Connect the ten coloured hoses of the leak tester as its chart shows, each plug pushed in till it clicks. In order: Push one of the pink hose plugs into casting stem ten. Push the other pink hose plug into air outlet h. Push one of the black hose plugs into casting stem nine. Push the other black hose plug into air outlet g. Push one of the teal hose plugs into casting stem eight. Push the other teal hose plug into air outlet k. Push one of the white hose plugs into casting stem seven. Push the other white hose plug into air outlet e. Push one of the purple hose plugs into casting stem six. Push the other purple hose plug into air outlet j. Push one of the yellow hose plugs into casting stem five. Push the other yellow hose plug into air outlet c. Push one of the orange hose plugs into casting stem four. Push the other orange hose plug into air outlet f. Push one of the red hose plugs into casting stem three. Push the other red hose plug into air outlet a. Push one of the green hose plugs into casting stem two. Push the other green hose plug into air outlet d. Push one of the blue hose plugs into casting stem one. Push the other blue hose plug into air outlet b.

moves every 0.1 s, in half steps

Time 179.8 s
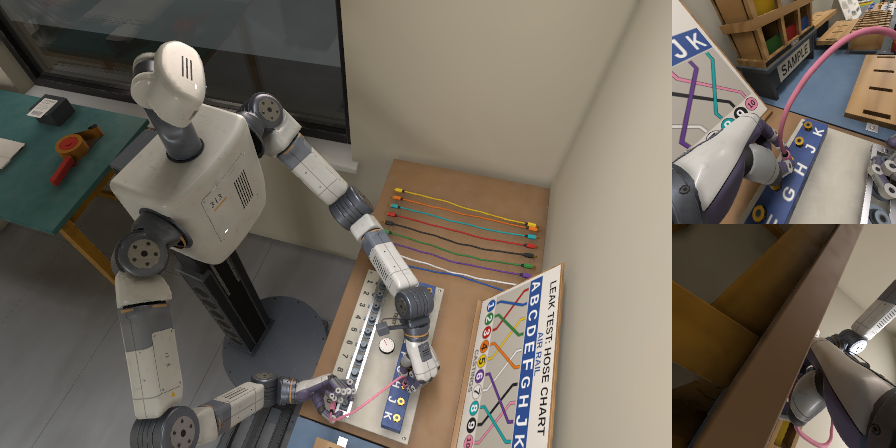C554 R487793318575506434566500575018t517527606i517574604m506544575r490541561l479539557e403722292 L523785331466592480449500586001t515464624i516442626m507455563r490457556l478458551e493741437

Ri500499500l500500502
Ri500497501r500500502l500500502
Ri500496502
Rt500499500i500495502
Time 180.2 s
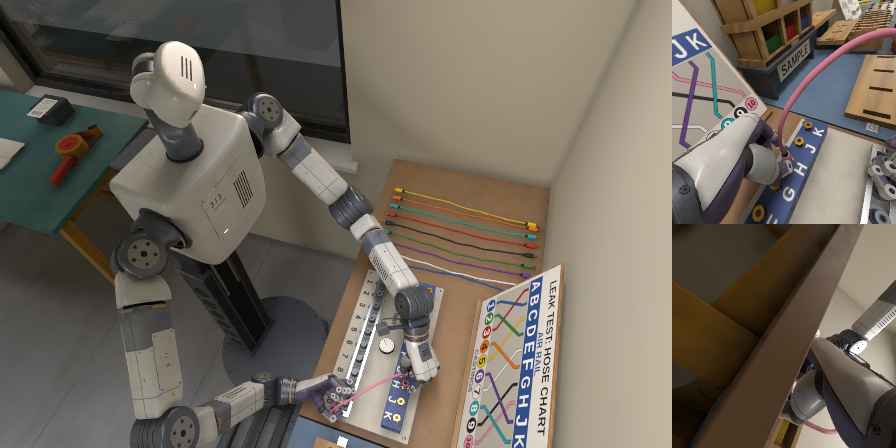C554 R486793318575506434566500575016t517527606i517573605m506544574r490541565l479539559e403723292 L523785331467592480449500586001t515464624i516442626m507455563r490457556l478458551e493741437

Ri500495502r500499501
Ri500494502
hold
Ri500496501
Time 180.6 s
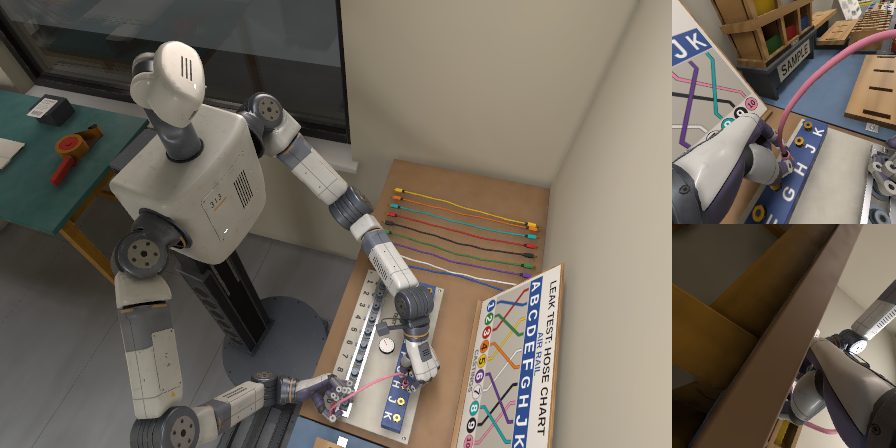C554 R486793318575506434566499575015t517526606i517568608m506544574r490540566l479539560e403723292 L523785331467592480449500586001t515464624i516442626m507455563r490457556l478458551e493741437

Ri500497500
R498496499499500502500i500497500
R496486502502500504500
R491480508508500512500
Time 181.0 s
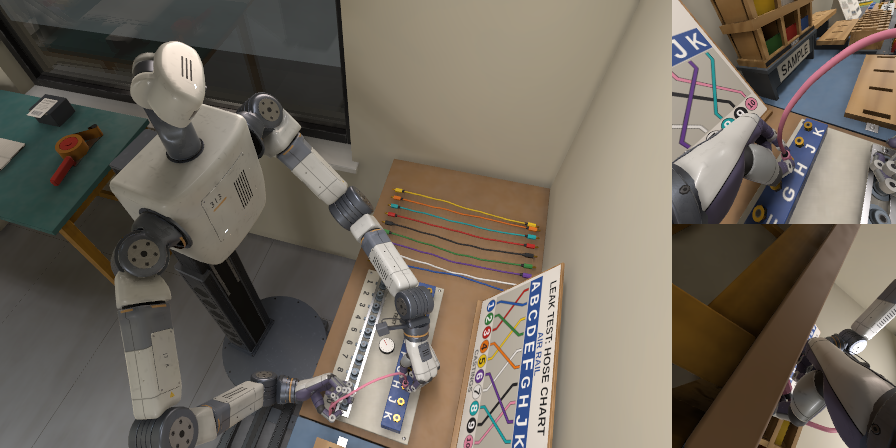C554 R486792318575507434566500575013t517526606i517565608m506544574r490540566l479539560e402722292 L523785331466592480449500586001t515464624i516442626m507455563r490457556l478458551e493741437

R487482515515500519500i500501500
R483486522518500522500
R482492524515500519500
R483494525511500512500i500501499
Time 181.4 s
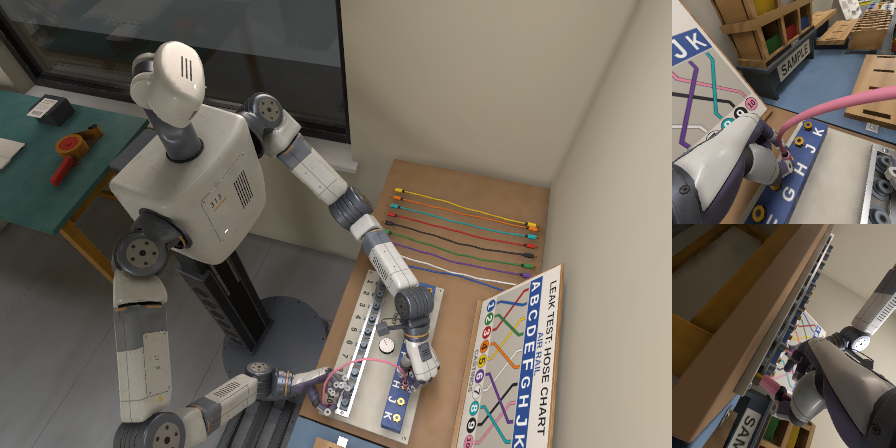C554 R483790321573524436566500575014t517526606i517566608m506544574r490540566l479539560e398716288 L523785331467592480449500586001t515464624i516442626m507455563r490457556l478458551e493741437

R485498526
R486500525503500503500i500501500
R487502523
R488502519e507506504
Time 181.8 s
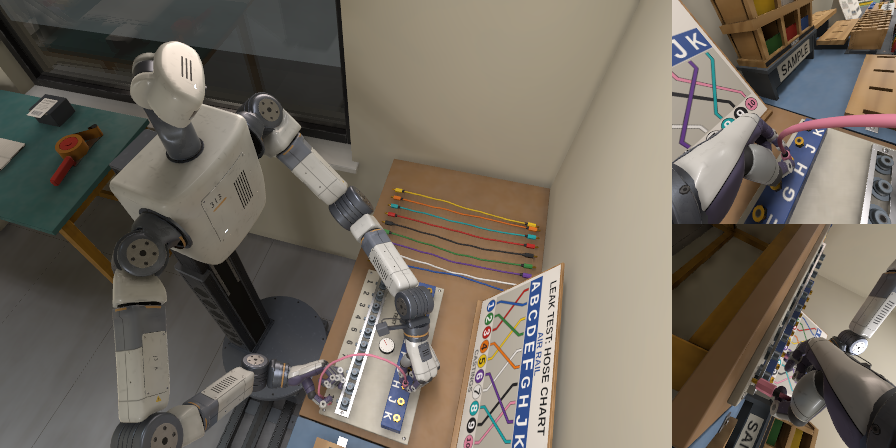C554 R480790326572528436566500575014t517526606i517567608m506544574r490540566l479539560e397717289 L523785331467592480449500586001t515464624i516442626m507455563r490457556l478458551e493741437

R491502516
R494500510
hold
hold
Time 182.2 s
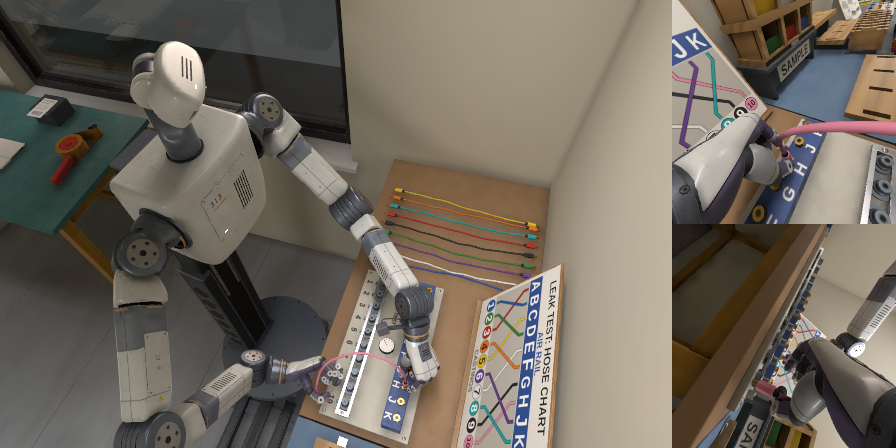C554 R479790328572528436566500575014t517526606i517567608m506544574r490540566l479539560e398718289 L523785331467592480449500586001t515464624i516442626m507455563r490457556l478458551e493741437

hold
R487502497495492493500t500499500i500501500
R475506492489484485500e473504500
R469514486486480482500e465508501 Lt506472488
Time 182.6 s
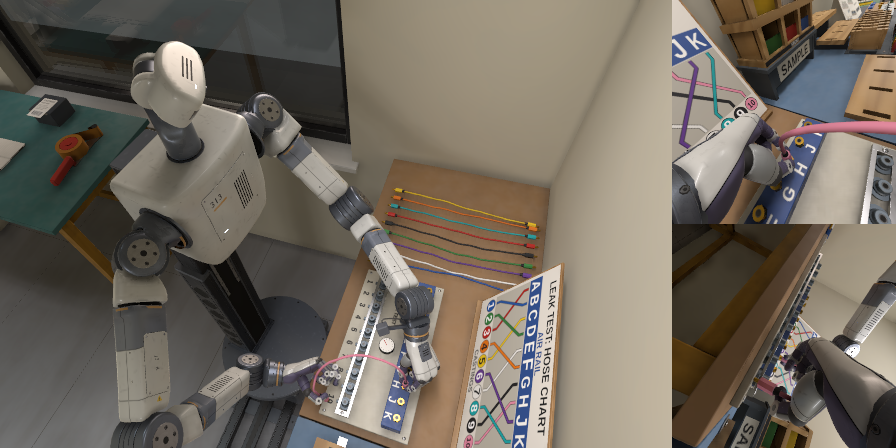C554 R477791328576523439562500578015t517526606i517568608m506544574r490540566l479539560e396718289 L523785331466592480449500586001t515464624i516442626m507455563r490457556l478458551e493741437

R475518483488480484500e473510503
R483520485491484486500
R491516489495488490500
R497508495497492495500
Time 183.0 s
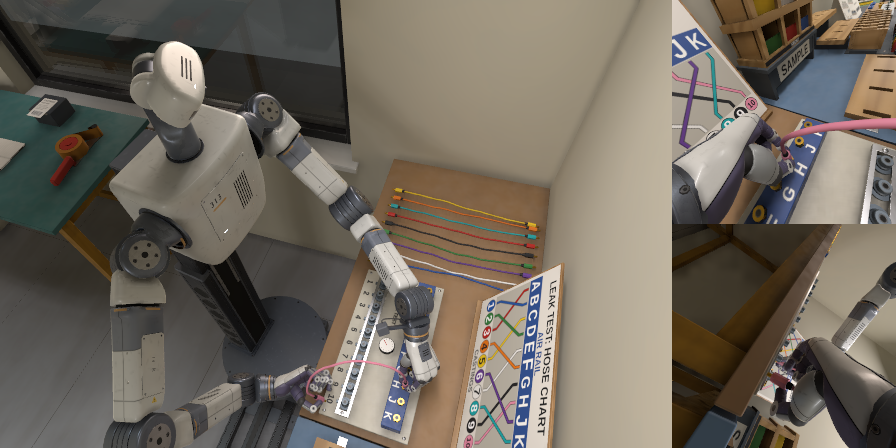C554 R473794325584511447553500585016t517526606i517568608m506544574r490540566l479539560e393720289 L523785331467592480449500586001t516464624i516442626m507455563r490457556l478458551e493741437

hold
R500500500
hold
hold
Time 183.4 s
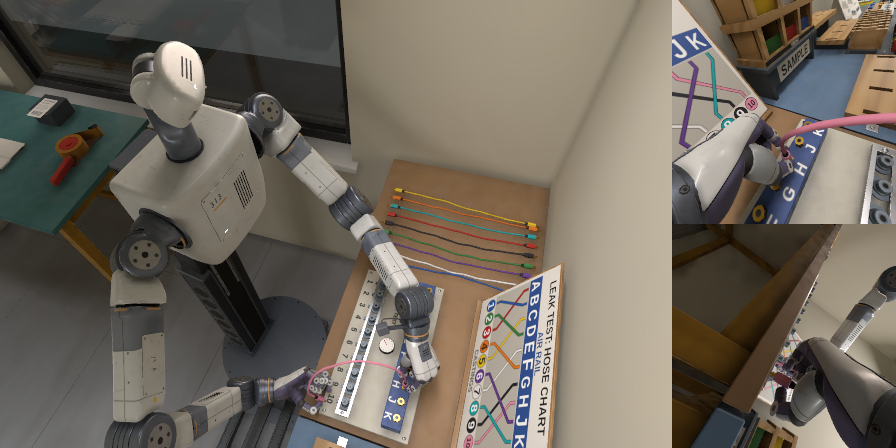C554 R473794325585510449552500586016t517526606i517568608m506544574r490540566l479539560e393720289 L523785331467592480449500586001t516464624i516442626m507455563r490457556l478458551e493741437

R492500501497494495500e490504502
R486504501495488490500e482508503
R480506498494486489500e483510504
R483504498494486489500
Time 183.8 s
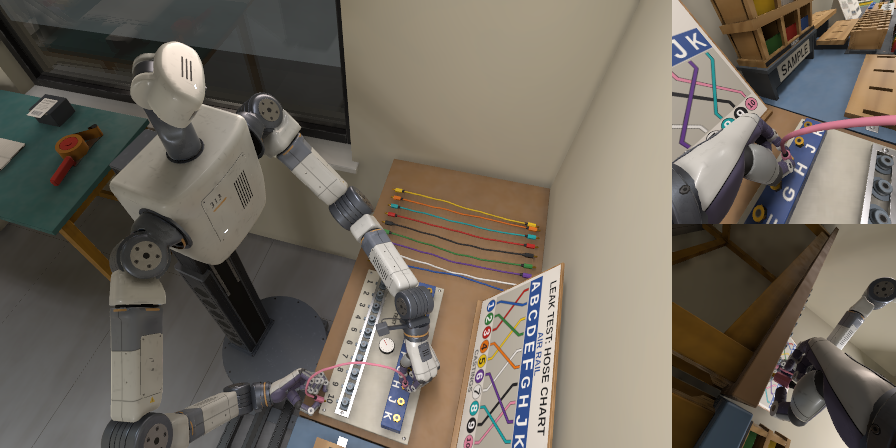C554 R471795325589504454546500589016t517526606i517568608m506544574r490540566l479539560e390721290 L523785331467592480449500586001t516464624i516442626m507455563r490457556l478458551e493741437

R486502498495488490500
R490504499497490492500
R494502500
hold
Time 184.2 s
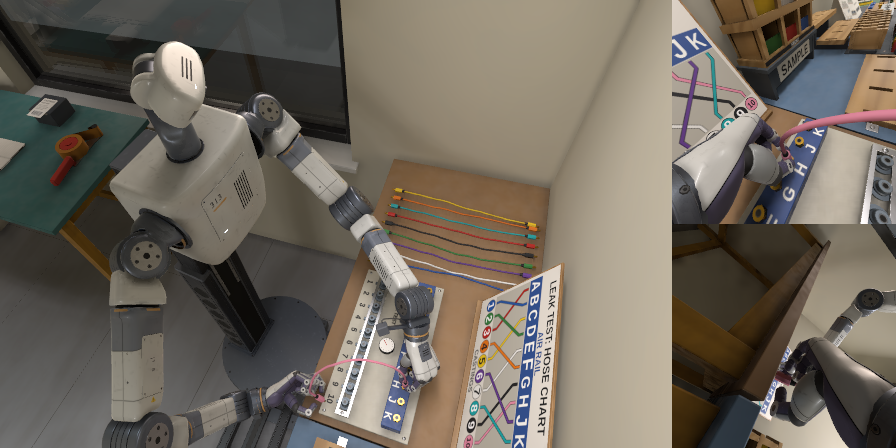C554 R469795325591499460540500591016t517526606i517568608m506544574r490540566l479539560e390722290 L523785331467592480449500586001t516464624i516442626m507455563r490457556l478458551e493741437

hold
hold
hold
hold
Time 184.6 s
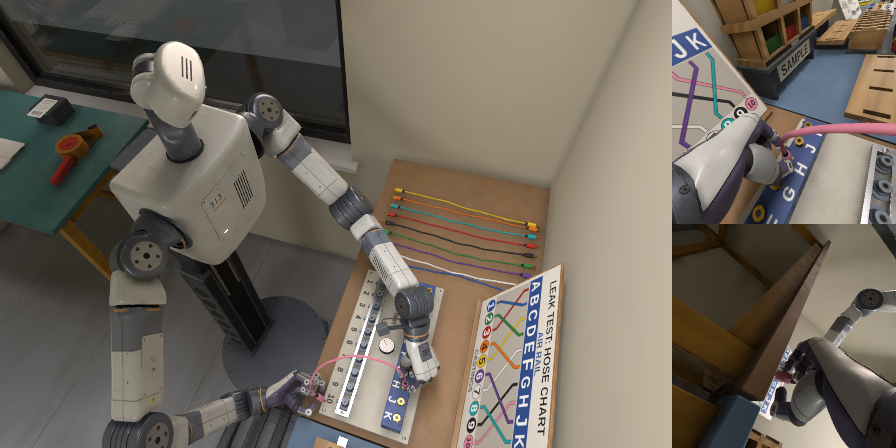C554 R469795325591499459541500591016t517526606i517568608m506544574r490540566l479539560e390721290 L523785331467592480449500586001t516464624i516442626m507455563r490457556l478458551e493741437

hold
hold
R502496501
R502494504
R502494504
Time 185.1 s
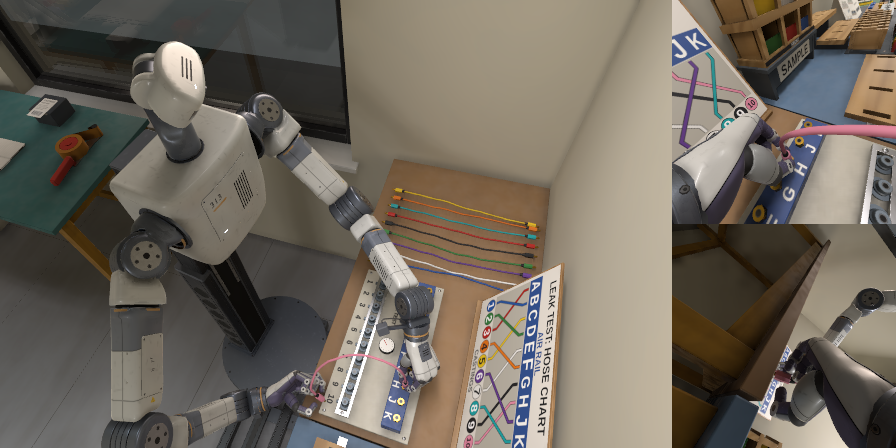C554 R469794325591499459541500591016t517526606i517568608m506544574r490540566l479539560e390721290 L523785331467592480449500586001t516464624i516442626m507455563r490457556l478458551e493741437

hold
hold
hold
Rt500505500i500495500
hold
